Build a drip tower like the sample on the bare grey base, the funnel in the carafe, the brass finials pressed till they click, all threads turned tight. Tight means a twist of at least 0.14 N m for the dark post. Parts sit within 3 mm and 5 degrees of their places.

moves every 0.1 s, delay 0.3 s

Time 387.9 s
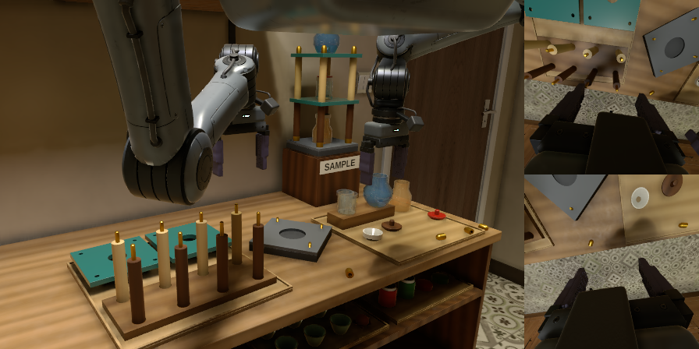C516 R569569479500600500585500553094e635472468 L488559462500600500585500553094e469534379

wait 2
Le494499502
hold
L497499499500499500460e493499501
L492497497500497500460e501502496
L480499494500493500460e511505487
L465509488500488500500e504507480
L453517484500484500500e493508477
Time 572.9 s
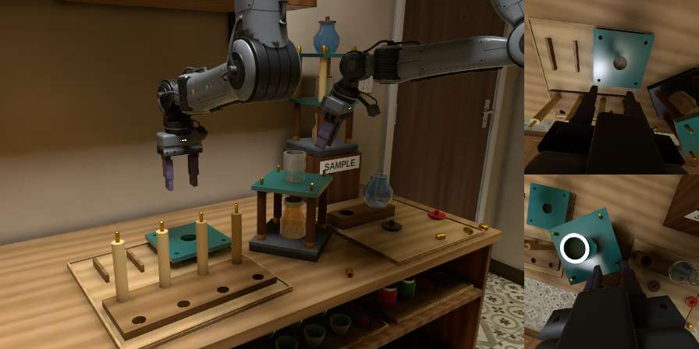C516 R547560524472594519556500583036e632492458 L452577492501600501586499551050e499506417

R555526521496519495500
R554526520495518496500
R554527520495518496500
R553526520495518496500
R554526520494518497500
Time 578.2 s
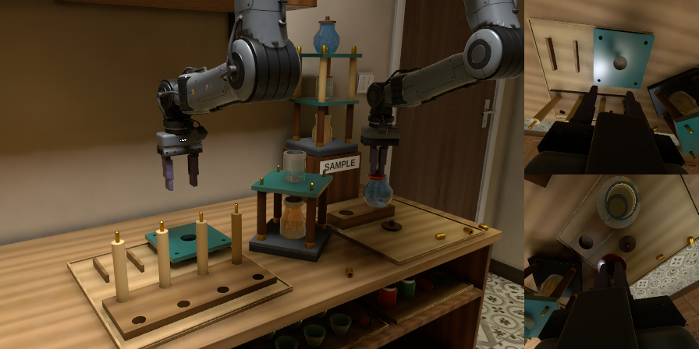C516 R577577536500600501600500496012e614498456 L452577492500600501586499551050e499506417

R448471482
R448471483
R448470483
R448471483
R448473483500501501500
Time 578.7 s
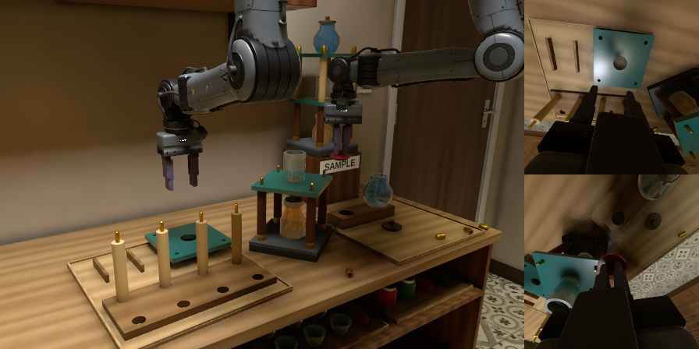C516 R548561526501600500600499495012e621501472 L452577492500600501586499551050e499506417

R452479484
R467495489
R484511495
R495512498
hold
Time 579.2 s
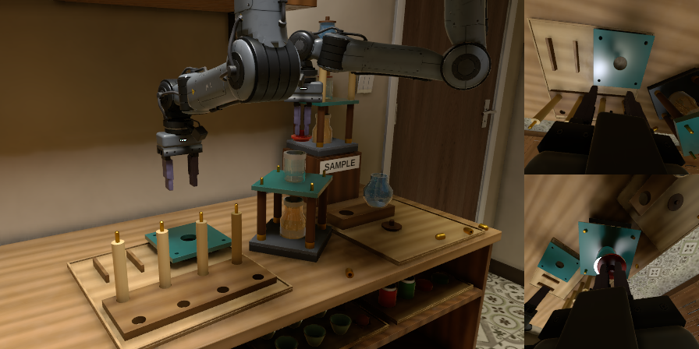C516 R523550517500600500600500494012e608506487 L452577492500600501586499551050e499506417

R500500501
hold
R500500500
R500502495
R499505490
R499506491
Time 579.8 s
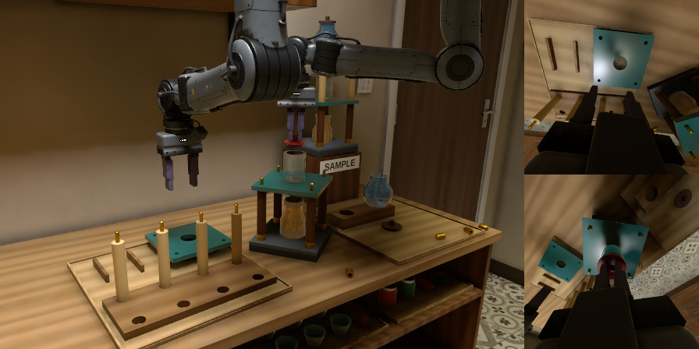C516 R522553517500600500600500494012e607506487 L452577492500600501586499551050e499506417

R500506495
R500506499
R500506500
R500506500
R500506500
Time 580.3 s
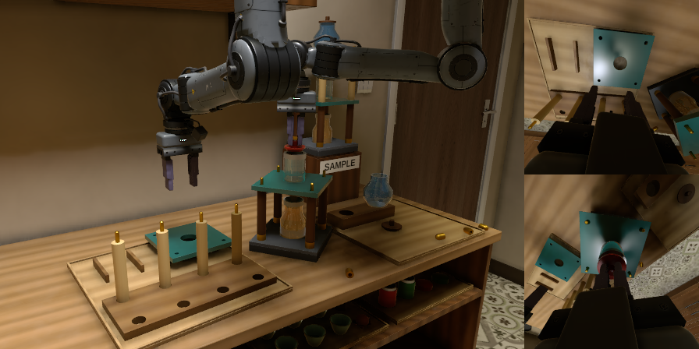C516 R522556513500600500600500494012e608506487 L452577492500600501586499551050e499506417

R500504500
hold
hold
R500500500500500500523
hold
